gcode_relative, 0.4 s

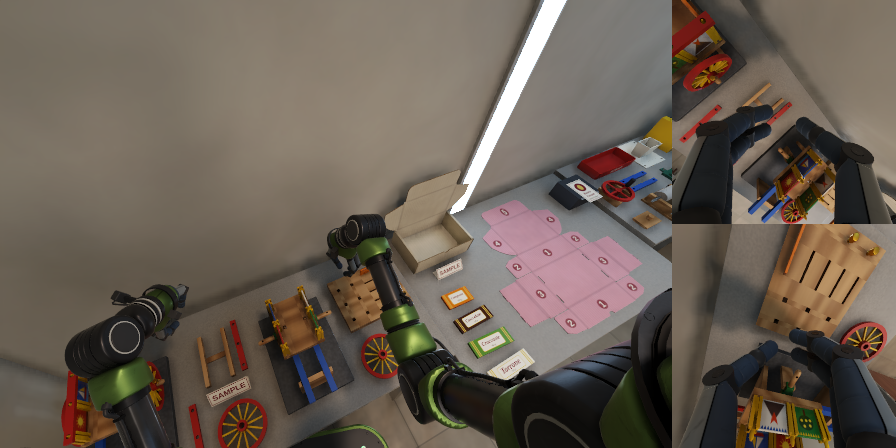R 572 -118 986, -5 -4 -100, -71 -70 7, 12, tips 0 -15 145, 12 14 147, -12 14 146. L 443 298 1121, 32 14 -94, 84 -50 22, 26, tips 0 22 145, 12 -20 146, -12 -21 146. Base. Head -10 51. Camera 107 -13 1793, 61 -11 -78, -17 -98 0

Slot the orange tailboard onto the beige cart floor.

T1 G91 G1 X34.2 Y-71.5 Z-37.1 A0.1 B0.0 C-18.4 S12.4
T2 G91 G1 X0.1 Y-0.3 Z0.0 A0.0 B0.0 C0.0 S25.4
